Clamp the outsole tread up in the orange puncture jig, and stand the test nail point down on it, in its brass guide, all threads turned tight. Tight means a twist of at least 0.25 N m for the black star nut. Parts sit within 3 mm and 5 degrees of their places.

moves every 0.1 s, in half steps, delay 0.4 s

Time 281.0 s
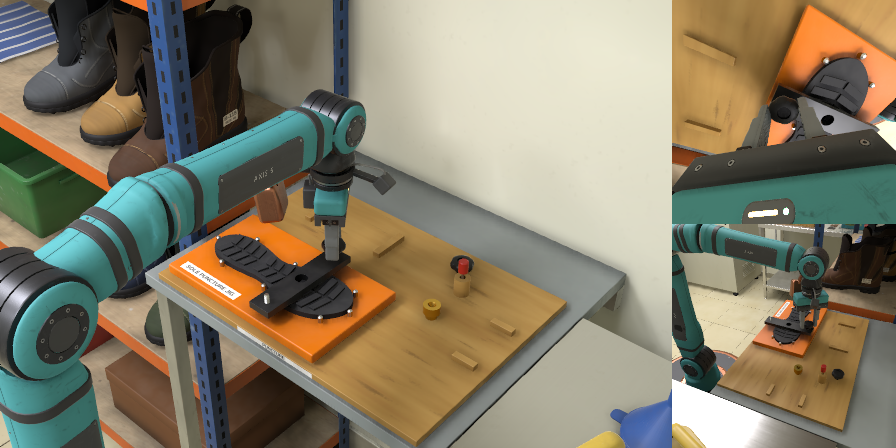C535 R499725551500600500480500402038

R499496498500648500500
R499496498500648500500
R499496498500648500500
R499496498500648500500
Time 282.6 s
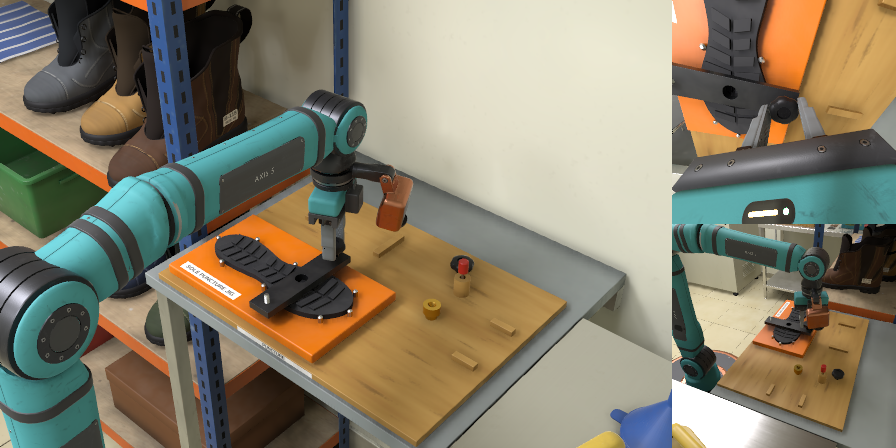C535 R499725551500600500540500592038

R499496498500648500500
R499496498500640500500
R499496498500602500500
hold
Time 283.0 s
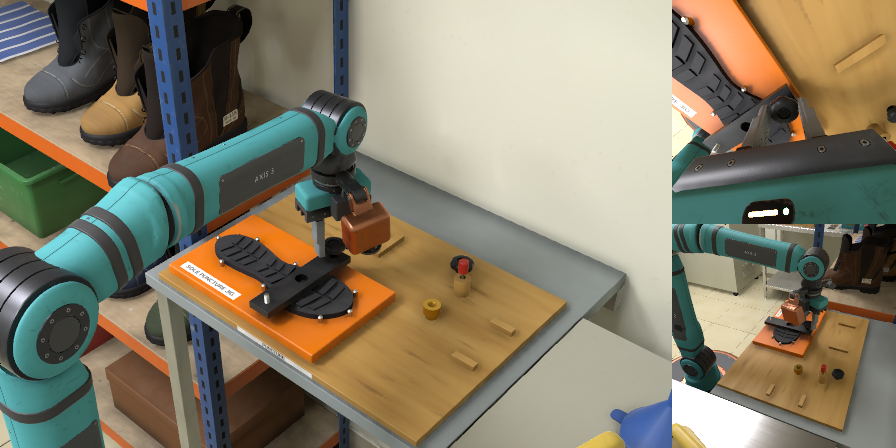C535 R499725551500600500595500532038

hold
R499496498500506500500
hold
hold
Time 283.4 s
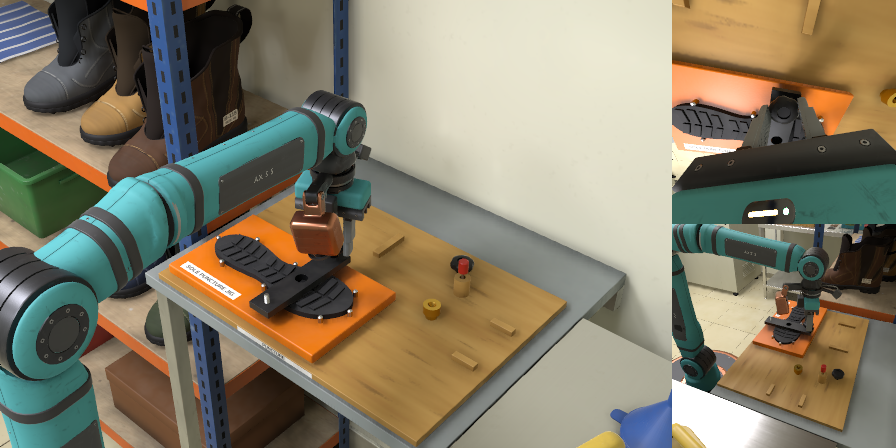C535 R499725551500600500593500462038

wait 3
R499494498
hold
hold
R499494498499454498510
R499494498499408498500
R499496498499370498500
R499498498500356500500
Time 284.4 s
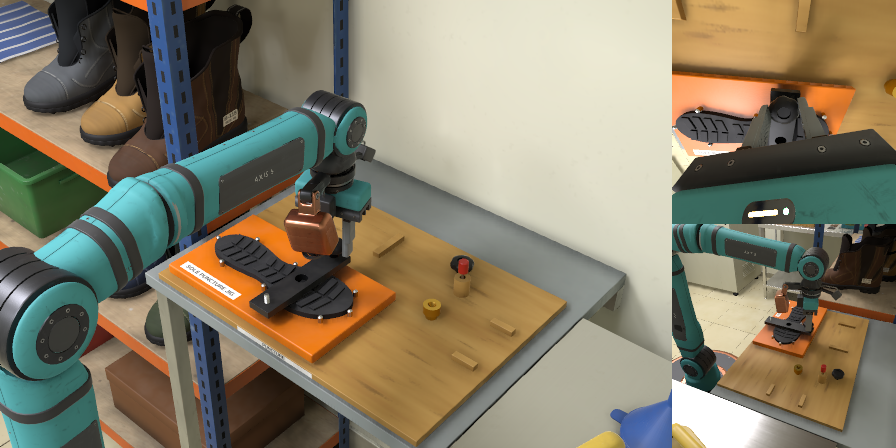C535 R499725551500600500591500458038

R499498498500352500500
R499498498500352500500
R499498498500352500500
R499498498500352500500
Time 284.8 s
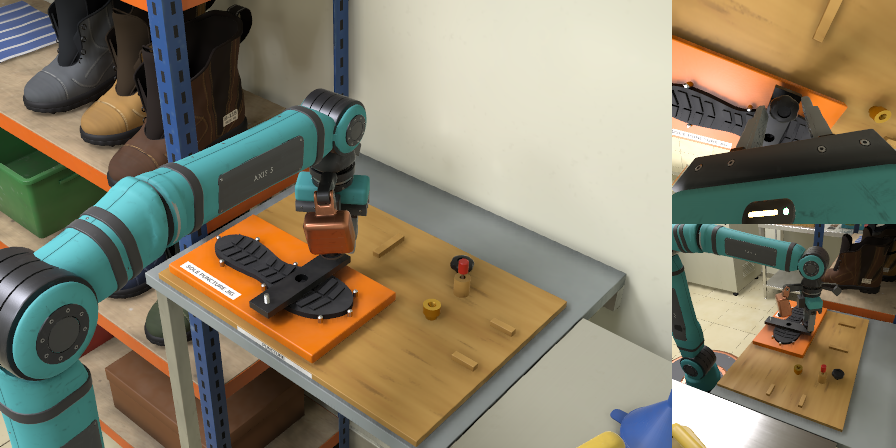C535 R499724551500600500600500495048

R498498497500352500500
R498498497502352499500
R498498497502352499500
R499498498502354499500
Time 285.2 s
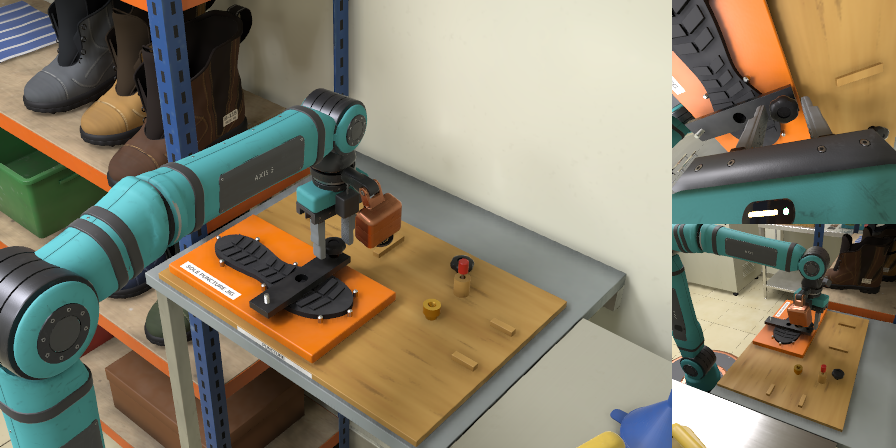C535 R499724551500600500571500571048

R499498498500354500500
R499498498500352500500
R499496498500352500500
R500496497501352502500
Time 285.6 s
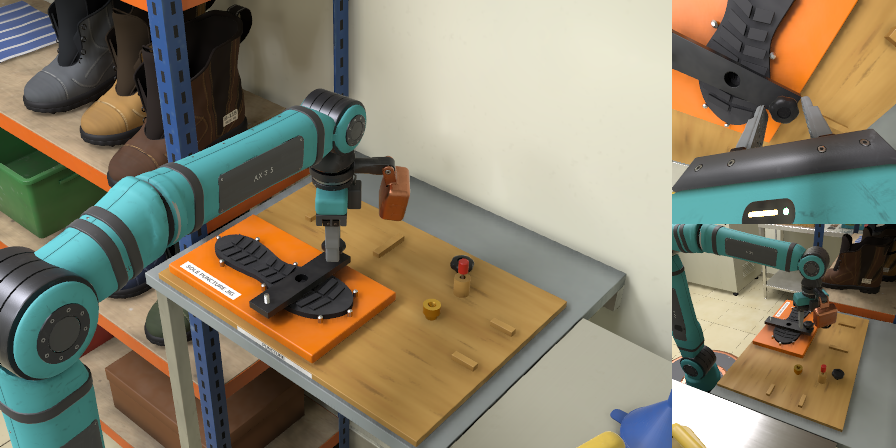C535 R499724551500600500495500600048

R500496497501352502500
R500498497500352500500
R499498498500352500500
R499498498500352500500
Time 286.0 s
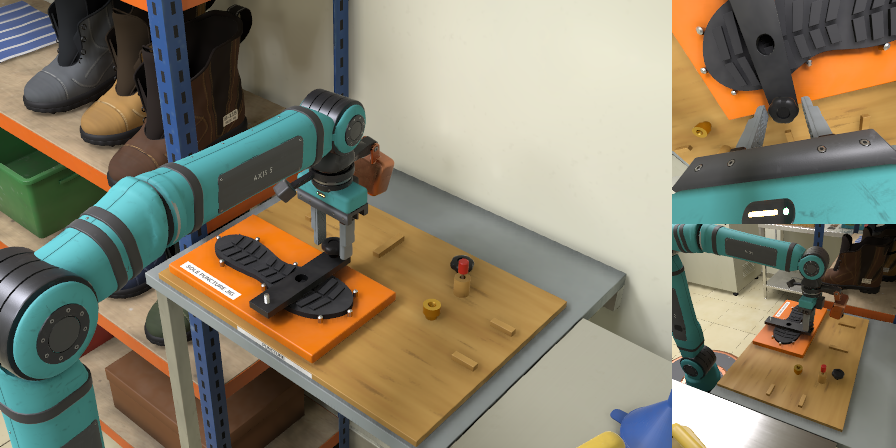C535 R499724551500600500422500563048

R499498498500352500500
R499498498500352500500
R499498498500352500500
R499498498500352500500
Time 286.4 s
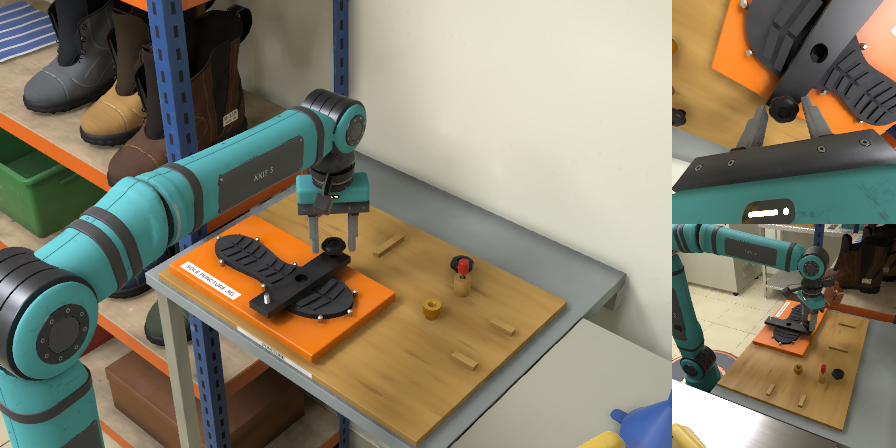C535 R499724551500600500401500485048

R499498498500354500500
R499498498500354500500
R499498498498352501500
R499498498498360501500
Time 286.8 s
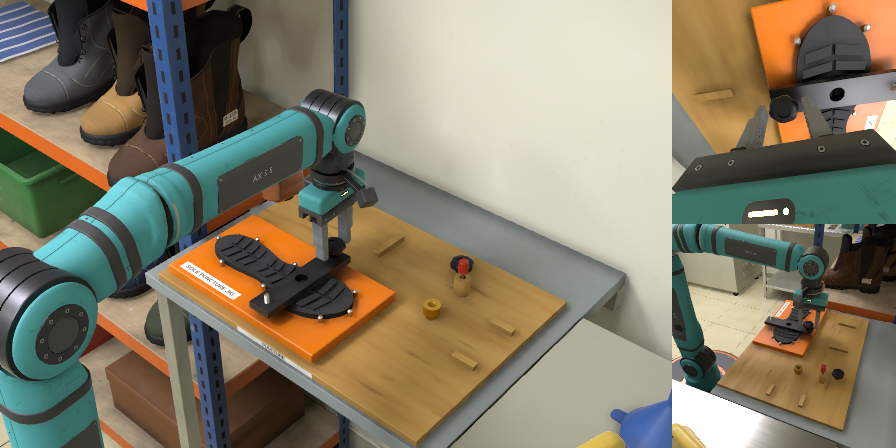C535 R499724551500600500445500416048

R499498498500398500500
R499498498500450500460
R499496498500524500460
R499496498500586500460
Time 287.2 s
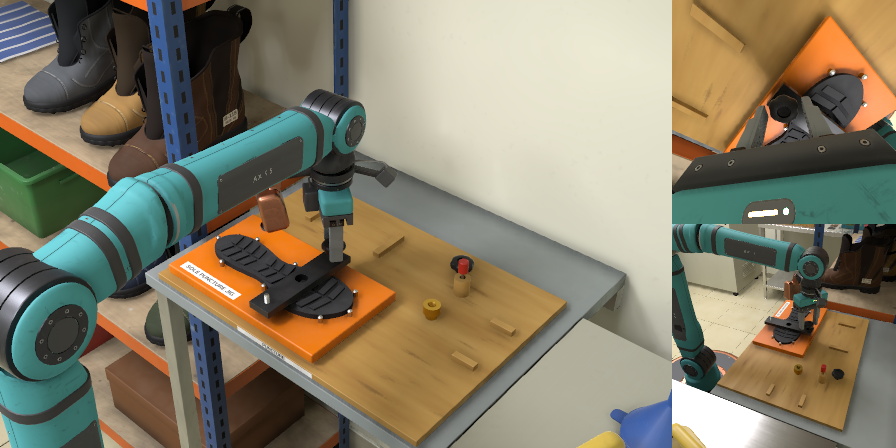C535 R499724551500600500525500403048

R499496498500626500490
R499496498500644500490
R499496498500648500490
R499496498500648500500
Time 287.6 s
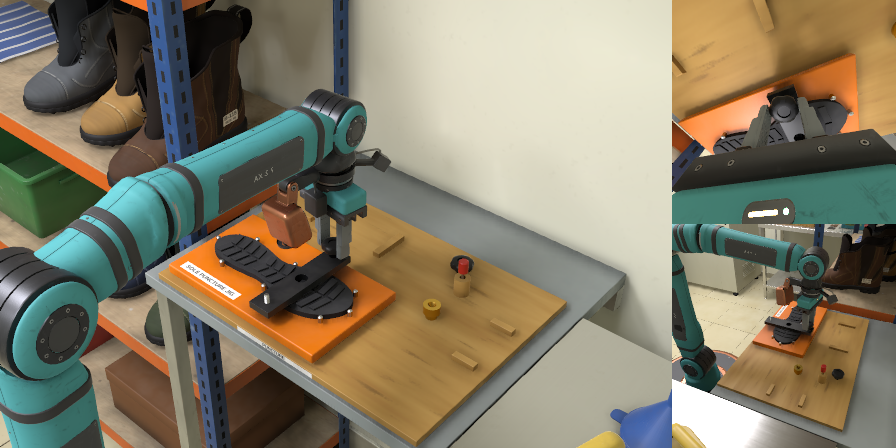C535 R499724551500600500560500420038

R499496498500648500500
R499496498500648500500
R499496498500648500500
R499496498498648501500
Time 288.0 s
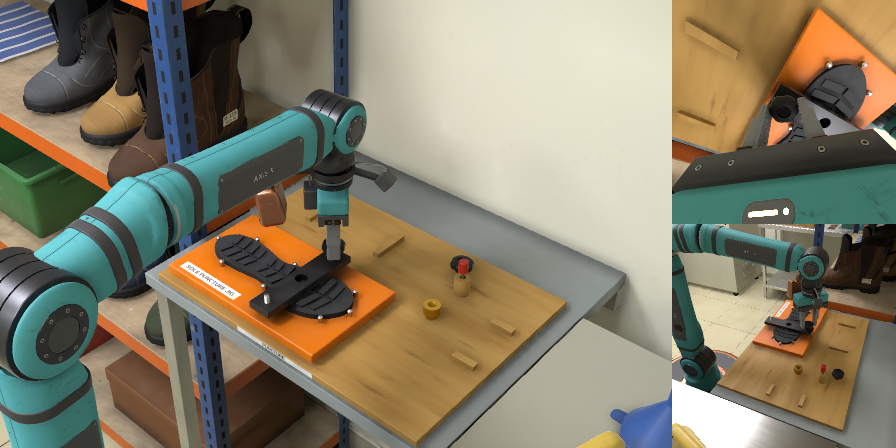C535 R499724551500600500490500400038

R498496497498648501500
R498496497498648501500
R498496497501648502500
R498496497501648502500
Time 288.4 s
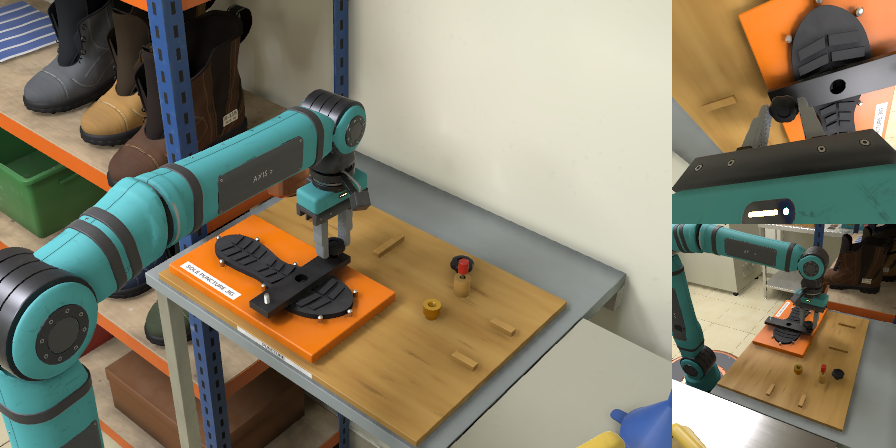C535 R499724551500600500419501441038

R498496497501648502500
R498496497501648502500
R498496497500648500500
R498496497500648500500
